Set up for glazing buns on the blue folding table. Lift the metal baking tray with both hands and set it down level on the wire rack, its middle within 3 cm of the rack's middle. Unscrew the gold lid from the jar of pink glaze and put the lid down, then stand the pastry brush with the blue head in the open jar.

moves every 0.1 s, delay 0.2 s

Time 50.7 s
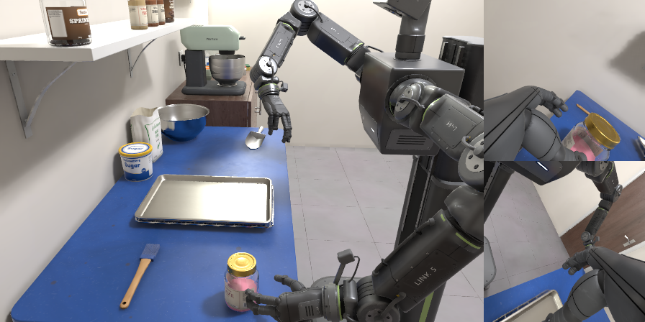C525 R527593500493599488545492411076t513495605i520584605m505583605r492534555l482533550e551516580 L512627382438527574577500564060t513497604i520424605m506424605r491466555l482467550e595555365

R501500502 L501497501
hold
hold
L501499501
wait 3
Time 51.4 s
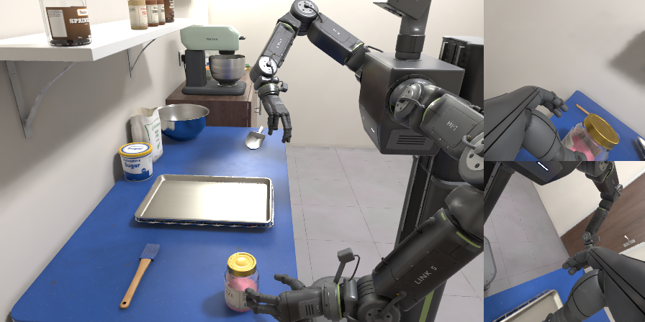C525 R527593500493599488545492411076t513495605i520584605m505583605r492534555l482533550e551516580 L512627382438527574577500564060t513497604i520424605m506424605r491466555l482467550e596554365

Lt500503501i499496501m499498501r500501505l501500501
Lt500508500i499491500m499493500r500500520l501502512
Lt500511499i498489499m498489500r498480542l499492532
Lt500510499i498491499m498489500r497452542l495465539
Lm499492500r498450527l493447525
Lr500462507
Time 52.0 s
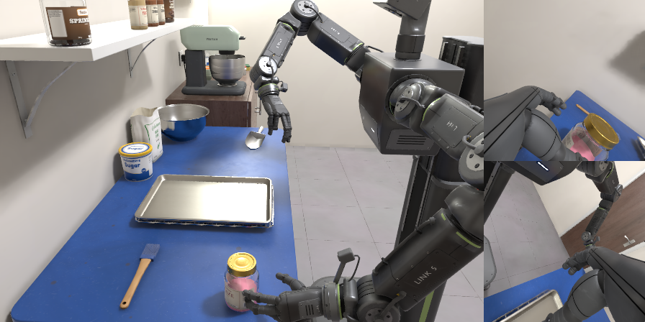C525 R527593500493599488545492411076t513495605i520584605m505583605r492534555l482533550e551516580 L512627382438527574577500564074t513504604i519416605m504418606r491466577l483470563e596554365

Lr501482498l499477496
Lr500491498l500490495
L500501502r500496499
L498504505
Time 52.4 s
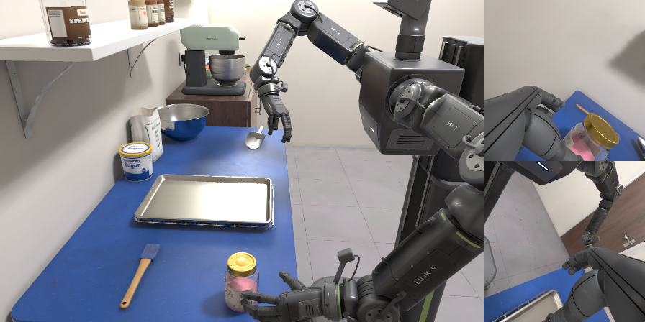C525 R527593500493599488545492411076t513495605i520584605m505583605r492534555l482533550e551516580 L512627382438527574577500564080t513510603i517412605m503410606r489414603l476418589e596554365

L494509509
L489516514
L486519518499500499500
L485520520
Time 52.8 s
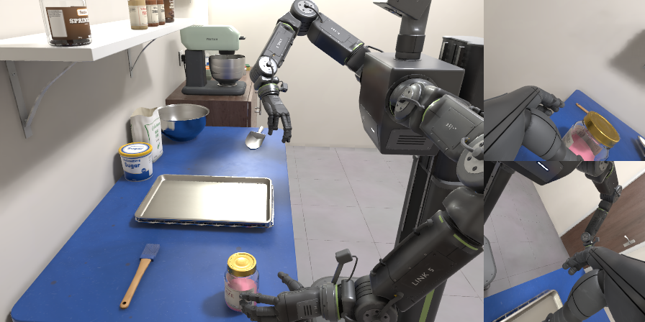C525 R527593500493599488545492411076t513495605i520584605m505583605r492534555l482533550e551516580 L511629384438527574577500564080t513510603i517412605m503410606r489410602l477415587e594558365

L485516521
L485511521500500500500
L486507519
L488504517
